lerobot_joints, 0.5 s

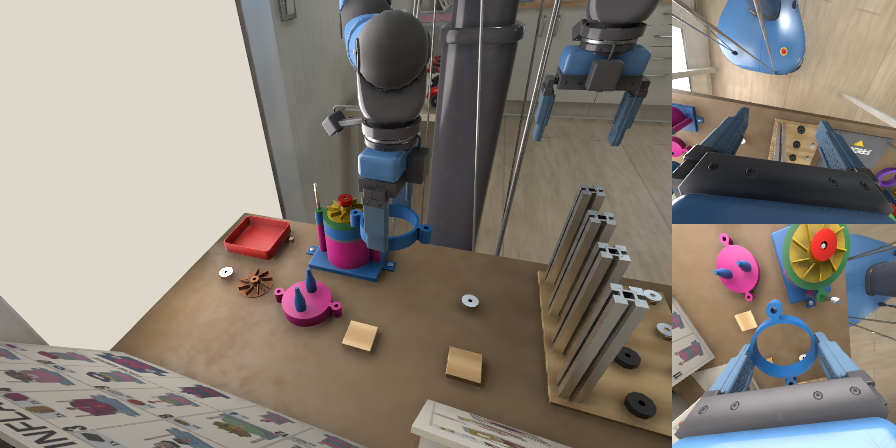R joints -22 5 95 0 -99 -61, 440 -71 159, 1 0 -100, -99 12 -1, 83. L joints -19 -35 137 0 -102 19, 213 171 215, 0 0 -100, 0 100 0, 94. Torso joints 824. Base. Camera 830 22 462, -73 -33 -60, -36 93 -8
{"right_j1.pos": -21.9, "right_j2.pos": 4.6, "right_j3.pos": 94.6, "right_j4.pos": 0.0, "right_j5.pos": -98.6, "right_j6.pos": -61.3, "right_grip.pos": 88, "left_j1.pos": -18.5, "left_j2.pos": -35.2, "left_j3.pos": 137.0, "left_j4.pos": 0.0, "left_j5.pos": -101.8, "left_j6.pos": 18.6, "left_grip.pos": 100, "t1.pos": 823.6, "forward.pos": 0.0, "left.pos": 0.0, "turn_left.pos": 0.0}

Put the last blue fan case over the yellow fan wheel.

{"right_j1.pos": -12.2, "right_j2.pos": -7.1, "right_j3.pos": 115.3, "right_j4.pos": -0.1, "right_j5.pos": -108.0, "right_j6.pos": -77.1, "right_grip.pos": 85, "left_j1.pos": -18.5, "left_j2.pos": -35.2, "left_j3.pos": 137.0, "left_j4.pos": 0.0, "left_j5.pos": -101.8, "left_j6.pos": 18.5, "left_grip.pos": 100, "t1.pos": 823.6, "forward.pos": 0.1, "left.pos": 0.1, "turn_left.pos": 0.0}
